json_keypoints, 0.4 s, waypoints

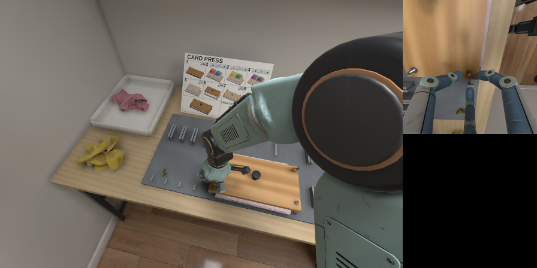R 326 245 105, 0 0 -100, -89 45 0, 34, tips 0 -25 147, 22 12 147, -22 13 147. Base. Camera 44 227 738, 60 14 -79, 23 -97 0
{"arm": {"points": [326.0, 245.2, 225.1, 350.1, 232.6, 105.2, 302.0, 256.9, 105.1], "thumb": [0.0, -24.8, 146.5], "index": [21.6, 12.2, 146.7], "middle": [-21.8, 12.8, 146.5]}, "base": [0.0, 0.0, 0.000]}

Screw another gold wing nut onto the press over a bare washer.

{"arm": {"points": [325.9, 245.3, 214.8, 352.8, 248.5, 94.9, 299.5, 241.3, 94.8], "thumb": [0.0, -25.2, 146.2], "index": [22.2, 12.8, 146.3], "middle": [-23.2, 14.0, 146.2]}, "base": [0.0, 0.3, 0.000]}
